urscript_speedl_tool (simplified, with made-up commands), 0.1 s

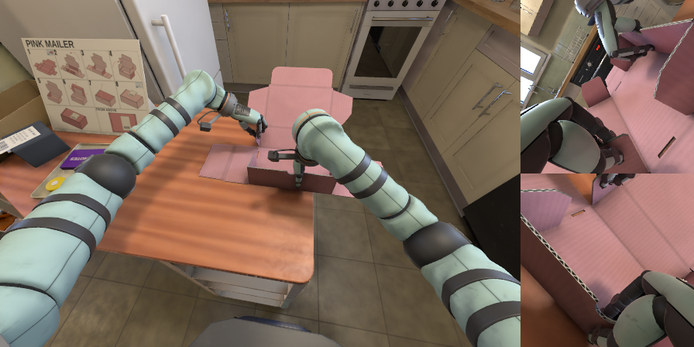R 88 433 315, -4 95 -29, 14 30 94, 0, tips 13 26 104, 17 35 103, 4 36 102. L -22 399 469, 24 96 17, -96 21 17, 0, tips 12 -33 104, 18 -41 105, 1 -43 104. Base. Head 9 38. Camera 1264, -3 78 62, 100 3 0

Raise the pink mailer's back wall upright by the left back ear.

right: speedl(in_tool([0.000, 0.000, 0.000, 0.00, 0.00, 0.00]), a=5)
right: rq_move(255)
right: set_thumb([0.000, 0.000, 0.000])
right: set_index([0.000, 0.000, 0.000])
right: set_middle([0.000, 0.000, 0.000])
left: speedl(in_tool([0.030, 0.005, 0.013, -0.02, -0.10, -0.06]), a=5)
left: rq_move(255)
left: set_thumb([0.000, 0.000, 0.000])
left: set_index([0.000, 0.000, 0.000])
left: set_middle([0.000, 0.000, 0.000])
set_base([0.000, 0.000, 0.00])
set_head([0.00, 0.00])
